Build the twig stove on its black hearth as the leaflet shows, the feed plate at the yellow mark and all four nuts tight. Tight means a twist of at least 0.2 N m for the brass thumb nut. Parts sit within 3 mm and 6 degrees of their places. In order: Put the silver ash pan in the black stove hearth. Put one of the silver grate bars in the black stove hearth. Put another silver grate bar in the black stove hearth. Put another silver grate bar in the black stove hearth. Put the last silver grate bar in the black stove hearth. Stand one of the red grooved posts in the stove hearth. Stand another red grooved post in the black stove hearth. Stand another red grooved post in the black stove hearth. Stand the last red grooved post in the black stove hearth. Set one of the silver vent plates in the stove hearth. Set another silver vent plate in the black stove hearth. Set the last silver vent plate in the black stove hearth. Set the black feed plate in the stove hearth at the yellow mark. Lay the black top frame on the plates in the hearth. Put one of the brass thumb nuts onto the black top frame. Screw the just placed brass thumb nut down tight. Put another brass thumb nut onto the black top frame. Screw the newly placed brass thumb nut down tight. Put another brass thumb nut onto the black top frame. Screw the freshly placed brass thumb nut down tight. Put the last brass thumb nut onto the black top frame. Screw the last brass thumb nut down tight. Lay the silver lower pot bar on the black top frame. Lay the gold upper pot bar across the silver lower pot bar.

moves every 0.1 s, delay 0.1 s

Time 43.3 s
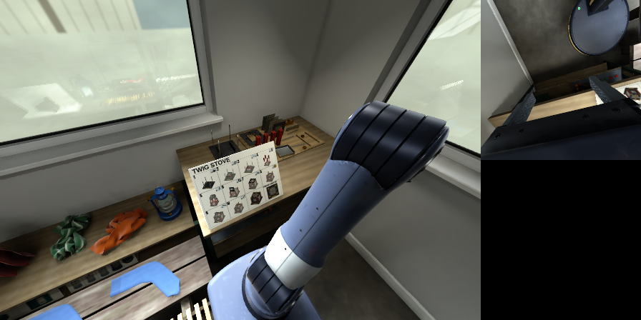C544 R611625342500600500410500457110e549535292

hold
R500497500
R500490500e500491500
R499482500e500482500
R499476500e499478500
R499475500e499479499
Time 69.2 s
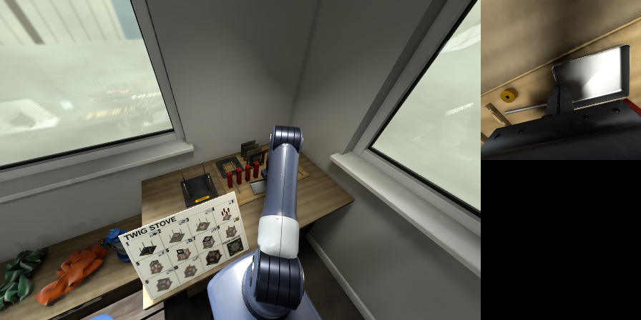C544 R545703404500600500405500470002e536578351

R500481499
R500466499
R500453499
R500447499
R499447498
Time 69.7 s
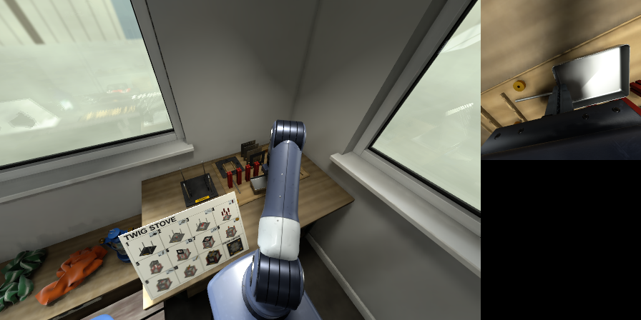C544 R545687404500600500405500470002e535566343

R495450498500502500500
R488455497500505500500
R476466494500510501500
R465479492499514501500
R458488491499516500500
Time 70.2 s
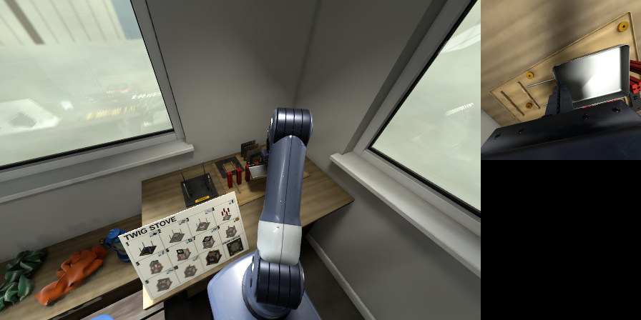C544 R538664403500600500402500480002e528554334

R454492491500518500500
R455494490500518501500
R456494490500518501500
R454494491500519501500
R453494491500519501500
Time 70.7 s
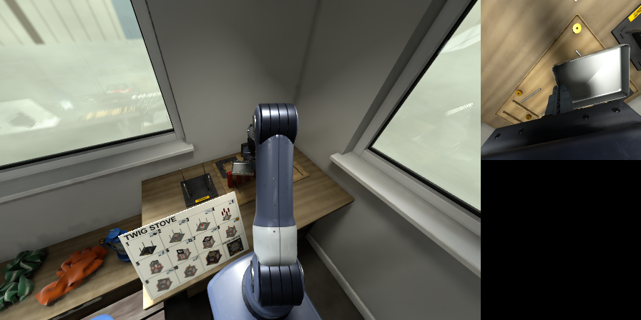C544 R513660398501600500401501515002e517550330

R456494490500518501500
R456494490500518501500
R455494491500518501500
R455494491500518500500
R455494490500518500500
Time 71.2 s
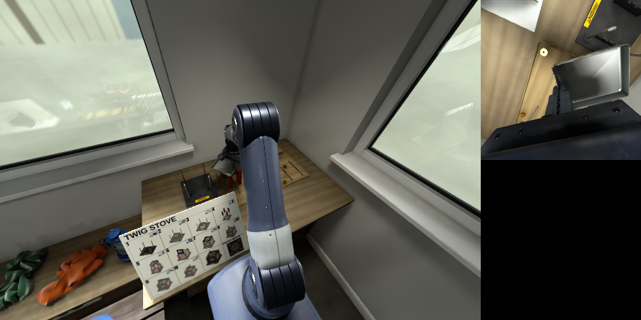C544 R488658394500600500412500548002e505549326

R456494490500518501500
R455493491500519501500
R455494491500518501500
R455494491500518501500
R454494491500519501500
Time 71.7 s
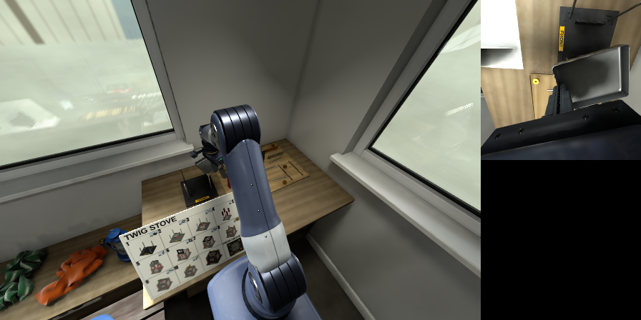C544 R463655389501600499434501575002e494551324

R457498491500517501500
R462505492500515501500
R473520494500512500500
R484535496501507500500
R493545498501503501500
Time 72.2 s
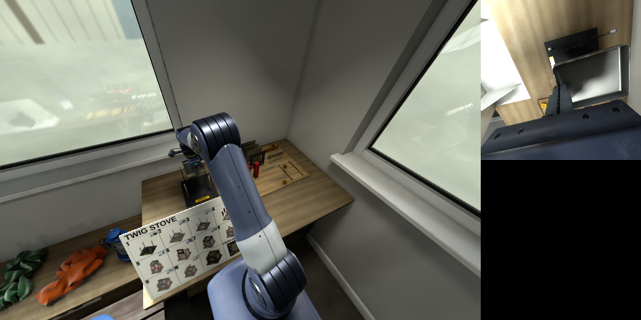C544 R443661385501600499457501590002e484558327

R498549499
R501549500
R501548500
R501536500
R501521500
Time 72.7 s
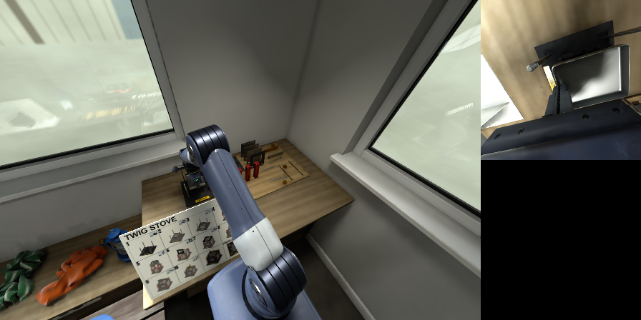C544 R442687385500600499458501591002e478571334

R501509499
hold
R501499499
hold
hold
hold
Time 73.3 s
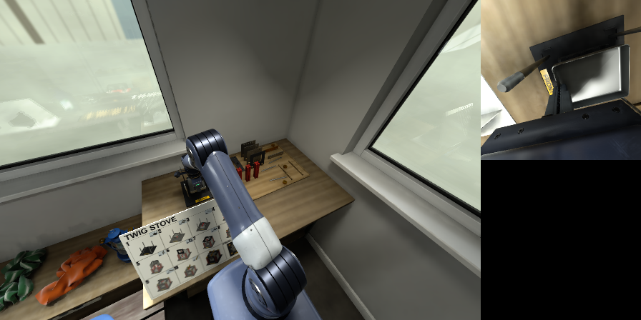C544 R442691385500600499458501591002e477573335

R502499500
hold
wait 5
R503500500
R505504501501500500500
R504512501
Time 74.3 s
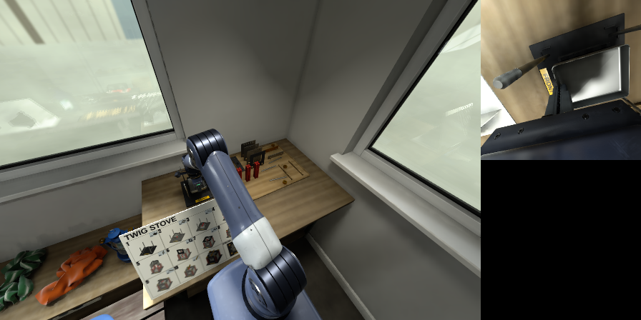C544 R443693385500600500458500591002e478573336

R501519500
R501518499
R501513499
R501507500
R500505500
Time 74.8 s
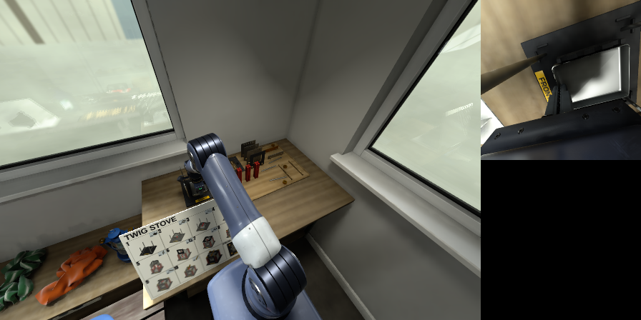C544 R443701385500600500458500591002e476579338

hold
hold
hold
R501500500500500500513
hold
hold
